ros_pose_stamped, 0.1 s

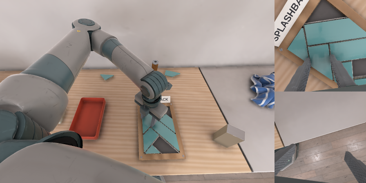R 446 -581 270, 0 0 -100, 0 -100 0, 128. L 366 82 34, 0 0 -100, -33 -94 0, 50. Base. Head 24 52. Camera 123 28 572, 56 25 -79, 41 -91 0
right_pose: {position: {x: 0.4458, y: -0.5810, z: 0.2697}, orientation: {x: -1.000, y: 0.000, z: 0.001, w: 0.001}}
right_gripper: {position: 0.1280}
left_pose: {position: {x: 0.3663, y: 0.0818, z: 0.0336}, orientation: {x: 0.985, y: -0.170, z: 0.001, w: 0.001}}
left_gripper: {position: 0.0501}
base: {forward: 0.0000, left: 0.0000, turn_left: 0.000}
head: {pan: 0.419, tilt: 0.907}

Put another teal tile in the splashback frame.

right_pose: {position: {x: 0.4457, y: -0.5809, z: 0.2698}, orientation: {x: -1.000, y: 0.000, z: 0.001, w: 0.001}}
left_pose: {position: {x: 0.3669, y: 0.0818, z: 0.0330}, orientation: {x: 0.985, y: -0.170, z: 0.000, w: 0.001}}
left_gripper: {position: 0.0601}
base: {forward: 0.0000, left: -0.0003, turn_left: 0.000}
